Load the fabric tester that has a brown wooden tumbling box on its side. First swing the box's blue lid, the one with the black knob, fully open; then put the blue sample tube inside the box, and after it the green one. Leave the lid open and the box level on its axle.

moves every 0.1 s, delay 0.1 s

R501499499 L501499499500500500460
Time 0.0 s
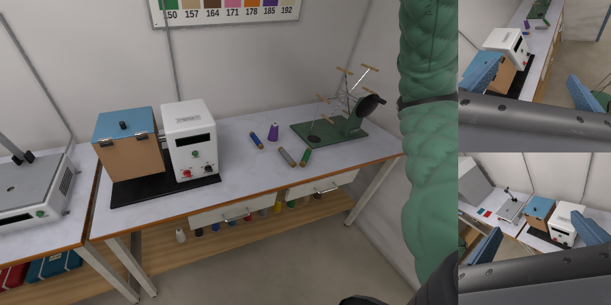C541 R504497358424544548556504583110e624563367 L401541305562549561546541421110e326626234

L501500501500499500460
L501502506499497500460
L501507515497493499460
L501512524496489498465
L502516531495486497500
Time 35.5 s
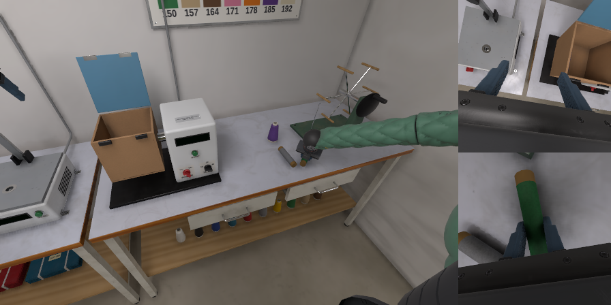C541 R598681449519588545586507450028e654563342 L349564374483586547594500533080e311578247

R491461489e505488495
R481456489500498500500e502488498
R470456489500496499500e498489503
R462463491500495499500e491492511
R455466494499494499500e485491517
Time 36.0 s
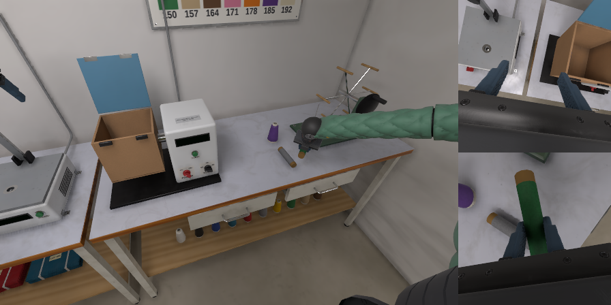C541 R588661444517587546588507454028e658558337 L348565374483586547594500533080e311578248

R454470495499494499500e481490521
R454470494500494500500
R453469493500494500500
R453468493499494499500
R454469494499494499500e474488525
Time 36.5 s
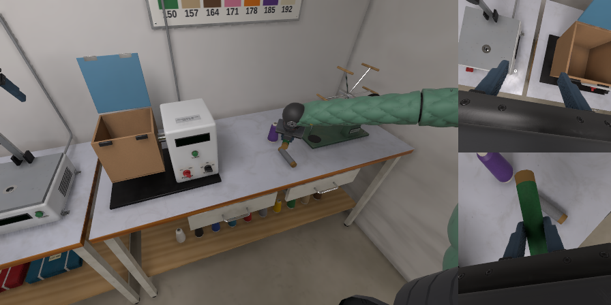C541 R563645441513588546593505464028e653553343 L349565374483586547594500533080e311578247

R452469493499494500500e474486524
R453469494500494500500e472486524
R453470494500494499500
R454470494499494499500
R454469494499493500500
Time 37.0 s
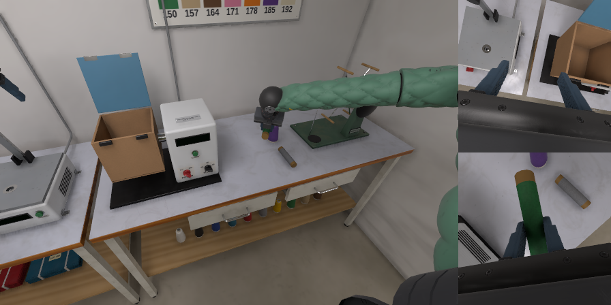C541 R537629438509588547597503475028e641545354 L349565374483586547594500533080e311578247

R455470493500493500500e468487522
R454469493500494500500e466485522
R455470494499494500500e465485521
R453469494499494499500e463486521
R453470494500494499500e459486521
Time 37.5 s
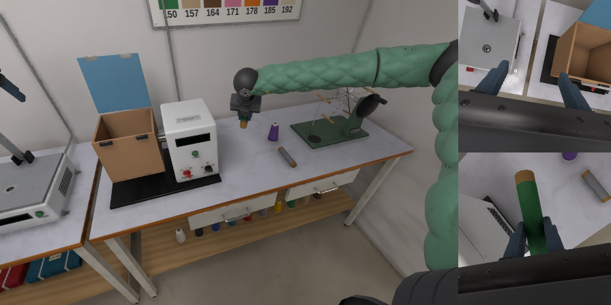C541 R512613435504589546599503487028e627538363 L349565374483586547594500533080e311578247

R453472493500494500500e460486519
R453473493500493500500e459488518
R452475493499493500500e456490518
R451479493499494500500e455491517
R450481493500494500500e453492516
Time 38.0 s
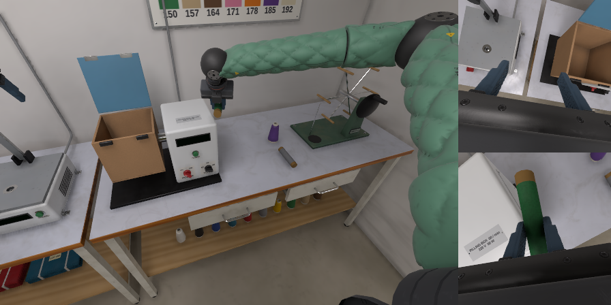C541 R485599432499589545600501499028e608529372 L349565374483586547594500533080e312578247

R449486494500494500500e449496516
R448491493500493499500e448499515
R447495493499493499500e446501514
R447497493498494500500e446503512
R447499491495494500500e444506511
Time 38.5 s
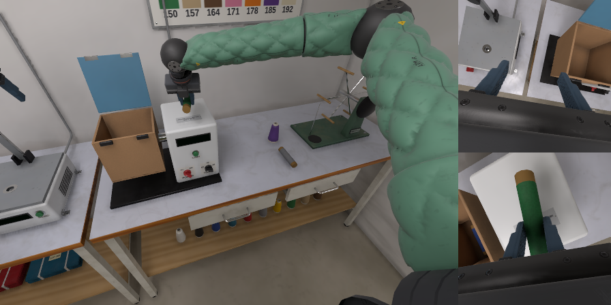C541 R455595429496590543599499511028e584524378 L349565374484586547594500533080e312578247

R449500491493494499500
R449499491490493498500
R449499490488493497500
R449500489486494497500
R449500489485494497500
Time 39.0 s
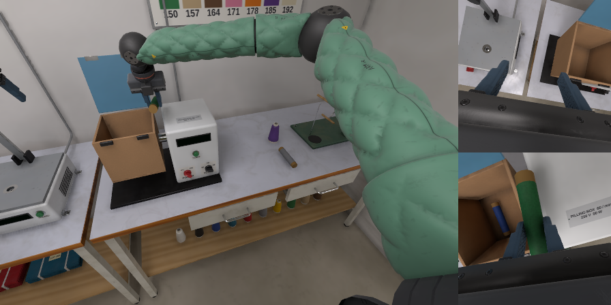C541 R426595424496597525597498523028e556527382 L349565374483586547594500533080e313578247

R454499490486494497500
R459498490487495497500
R471498492491497498500
R484498495495498499500
R495497498
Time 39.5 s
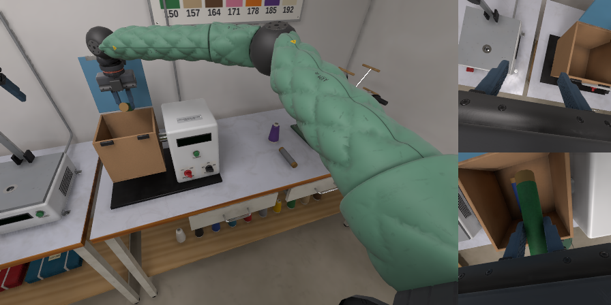C541 R404596419500600502595499532028e528534380 L350566373484586547594500533080e314578247

hold
hold
hold
R500499499
hold
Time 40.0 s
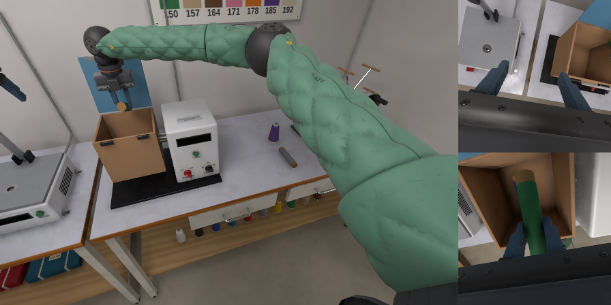C541 R403596419500600501595500533028e525535380 L350565373483586547594500533080e313578247

R502499499
hold
hold
hold
hold
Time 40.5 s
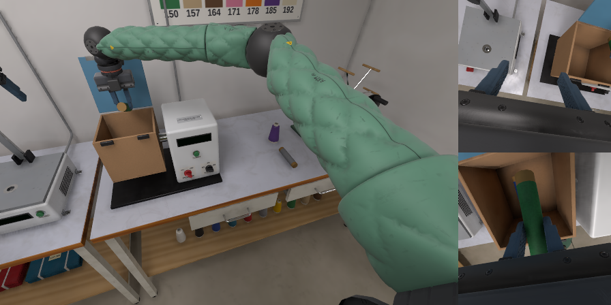C541 R403596419500600501595500533028e525535380 L350565374484586547594500533080e313578247

hold
R501504499499500500500
R502512500
R503524500
R503534500500499500500
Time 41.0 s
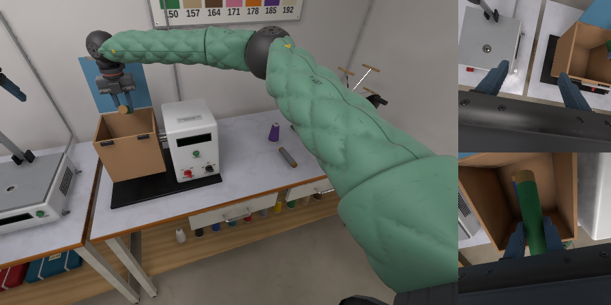C541 R403600420500600500595500533028e525537380 L350565374484586547594500533080e313578247

R502541500e487526499
R501546499e485530499
R502549498e485533499
R502548498500500501500e487531498
R502549499e485534498
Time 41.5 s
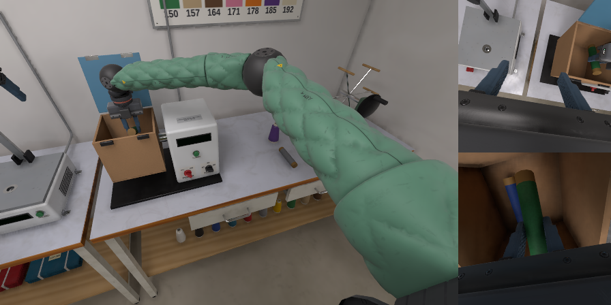C541 R403625419501600500594500533028e524548381 L350565374484586547594500533080e313578247

R502546499
R502540499
R502534499
R502523498
R502516497
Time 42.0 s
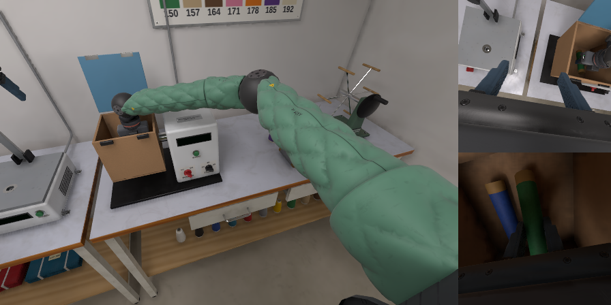C541 R404648419500600499594500533028e522561380 L350565374484586547594500533080e313578247

R502515497
R503515497
R502514498
R502512499499500500514
R502507499
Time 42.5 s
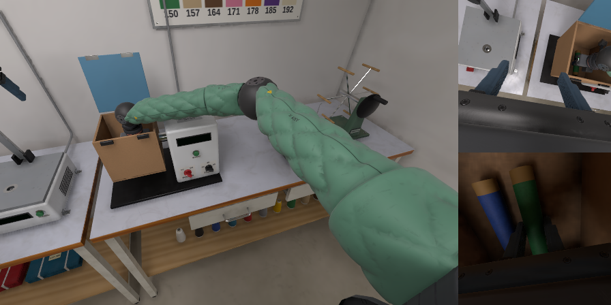C541 R404656419500600500594500533028e521566381 L350565374484586547594500533080e313578248

hold
hold
hold
hold
hold
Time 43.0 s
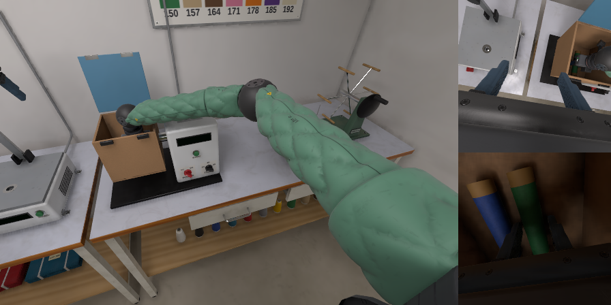C541 R404658418500600499594500533042e521567380 L350565373484586547594500533080e313578247

R501499499
hold
R501498499
R501492499
R502484499
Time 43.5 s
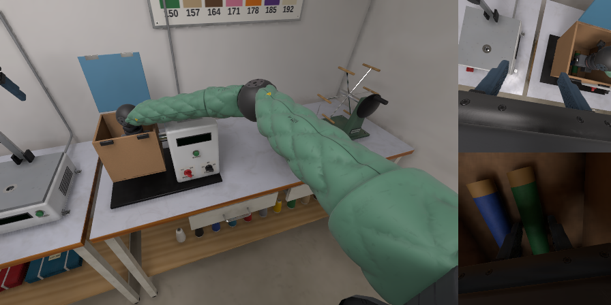C541 R404658418500600499594500533042e521567380 L350565374484586547594500533080e313578247

R502472499
R501461499
R501451499
R502449499
R502446500
